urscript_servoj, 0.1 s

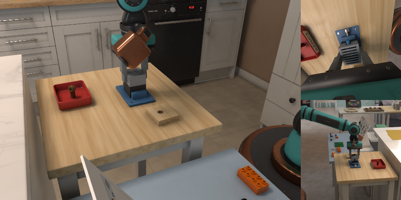R joints 12 9 97 0 73 -105, 726 -140 63, 0 0 -100, -100 -6 0, 49. Camera 928 533 378, -31 -82 -49, -94 35 1
servoj([0.2070, 0.1565, 1.6991, -0.0007, 1.2828, -1.8354])
rq_move(141)

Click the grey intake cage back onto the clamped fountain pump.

servoj([0.2072, 0.1556, 1.6954, -0.0007, 1.2880, -1.8355])
rq_move(176)
